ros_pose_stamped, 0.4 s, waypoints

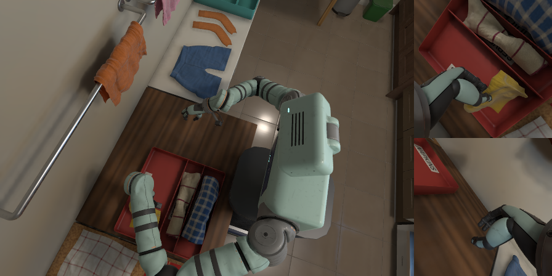R 458 -167 92, 17 4 -98, 95 25 18, 25, tips 13 20 104, 18 58 106, 3 58 106. L 490 255 85, 0 71 -71, 0 71 71, 0, tips 12 -31 105, 17 -43 105, 4 -44 106. Base. Camera 315 278 1024, 4 -38 -92, -95 -31 8
right_pose: {position: {x: 0.4577, y: -0.1672, z: 0.0920}, orientation: {x: 0.610, y: 0.787, z: 0.070, w: 0.055}}
right_gripper: {position: 0.0250}
right_thumb: {thumb_x: 0.0128, thumb_y: 0.0203, thumb_z: 0.1043}
right_index: {index_x: 0.0178, index_y: 0.0582, index_z: 0.1055}
right_middle: {middle_x: 0.0031, middle_y: 0.0576, middle_z: 0.1055}
left_pose: {position: {x: 0.4897, y: 0.2552, z: 0.0846}, orientation: {x: 0.000, y: 0.923, z: 0.384, w: 0.001}}
left_gripper: {position: 0.0000}
left_thumb: {thumb_x: 0.0119, thumb_y: -0.0312, thumb_z: 0.1047}
left_index: {index_x: 0.0175, index_y: -0.0429, index_z: 0.1054}
left_middle: {middle_x: 0.0035, middle_y: -0.0435, middle_z: 0.1059}
base: {forward: 0.0000, left: 0.0000, turn_left: 0.000}

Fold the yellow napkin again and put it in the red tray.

right_gripper: {position: 0.0258}
right_thumb: {thumb_x: 0.0129, thumb_y: 0.0200, thumb_z: 0.1044}
left_pose: {position: {x: 0.4894, y: 0.2407, z: 0.0699}, orientation: {x: 0.000, y: 0.912, z: 0.409, w: 0.001}}
left_gripper: {position: 0.0005}
left_thumb: {thumb_x: 0.0182, thumb_y: -0.0694, thumb_z: 0.0814}
left_index: {index_x: 0.0156, index_y: -0.0188, index_z: 0.0907}
left_middle: {middle_x: 0.0045, middle_y: -0.0286, middle_z: 0.0972}
base: {forward: 0.0002, left: 0.0000, turn_left: 0.000}
